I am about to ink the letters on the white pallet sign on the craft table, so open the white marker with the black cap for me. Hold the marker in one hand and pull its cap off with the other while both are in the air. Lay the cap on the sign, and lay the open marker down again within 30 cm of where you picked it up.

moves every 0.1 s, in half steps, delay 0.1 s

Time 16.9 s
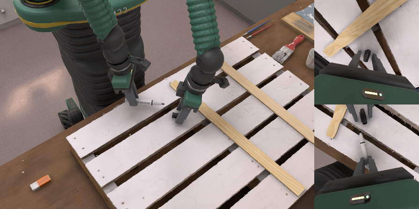C553 R489718416521598498489500401015e445579431 L526721408479598502489500401040e519601461

R499520503 L503406540502500499540
R499510503 L502414549502500499540
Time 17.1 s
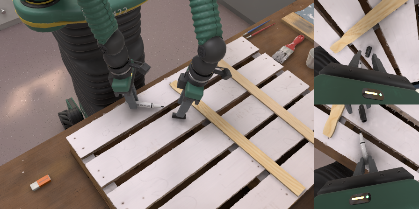C553 R489721416521598498489500401015e447582430 L526713410479598502489499401040e519594464

R501504502500500500522 L502430548500500500540
R501500502 L505448540501500502540
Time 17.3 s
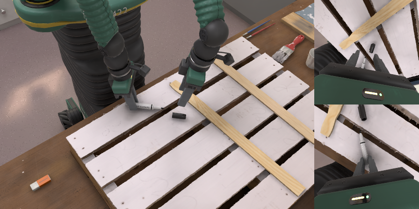C553 R489723416521598498489500401015e448583429 L526703414480598502489499401058e517586470

L504464529503500501538
L501480517
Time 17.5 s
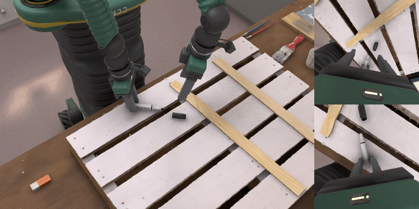C553 R489723416521598498489500401035e448583429 L527697419479598501489499401087e517581474

hold
L499498503
